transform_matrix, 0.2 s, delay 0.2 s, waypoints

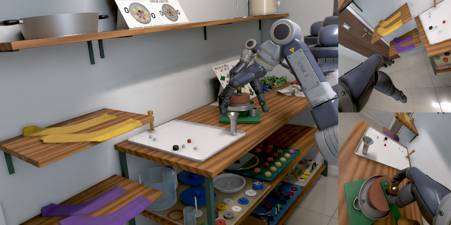R 465 -506 193, -1 1 -100, 69 73 0, 38, tips 15 20 124, 24 73 126, 6 73 126, -10 40 65, -22 39 59. L 322 350 308, 0 0 -100, -100 0 0, 96, tips 15 12 123, 21 -106 124, 4 -106 125, -13 -107 122, -28 -104 102. Base. Camera 198 1249 567, 36 -89 -27, -93 -35 -9
right matrix: -0.728 0.686 -0.005 0.465 0.686 0.728 0.005 -0.506 0.007 0.000 -1.000 0.193; gripper: 0.038; thumb: 0.015 0.020 0.124; index: 0.024 0.073 0.126; middle: 0.006 0.073 0.126; ring: -0.010 0.040 0.065; little: -0.022 0.039 0.059
left matrix: 0.000 -1.000 -0.003 0.322 -1.000 0.000 -0.001 0.350 0.001 0.003 -1.000 0.308; gripper: 0.096; thumb: 0.015 0.012 0.123; index: 0.021 -0.106 0.124; middle: 0.004 -0.106 0.125; ring: -0.013 -0.107 0.122; little: -0.028 -0.104 0.102
base: 0.000 0.000 0.000

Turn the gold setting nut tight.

right matrix: -0.949 0.316 -0.005 0.466 0.316 0.949 0.006 -0.506 0.006 0.004 -1.000 0.193; gripper: 0.011; thumb: 0.015 0.029 0.125; index: 0.024 0.063 0.126; middle: 0.006 0.063 0.126; ring: -0.010 0.040 0.066; little: -0.021 0.040 0.060
left matrix: 0.000 -1.000 -0.003 0.322 -1.000 0.000 -0.003 0.351 0.003 0.003 -1.000 0.308
